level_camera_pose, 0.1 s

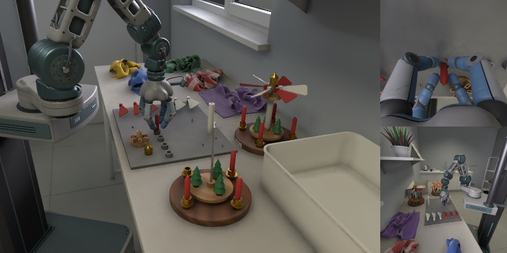R -102 509 1028, 0 100 -1, -41 -1 -91, 31, tips 0 -25 158, 24 0 157, 0 25 158, -25 0 157. Base. Camera 563, 1 45 89, 100 -3 0
R474627507500600499459499409031t500500500i500500500m500500500r500500500 B500500500

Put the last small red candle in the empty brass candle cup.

R475628507500600500459500409031
